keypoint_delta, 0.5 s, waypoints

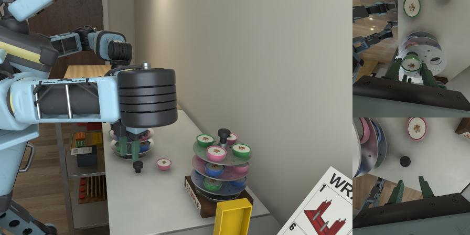R -124 418 722, 0 100 1, 78 0 -62, 40. L -184 344 924, 7 94 -34, 98 0 20, 50. Camera 507, 2 37 93, 100 -5 0

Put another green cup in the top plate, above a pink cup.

R500500500 L500518500491500498509500502
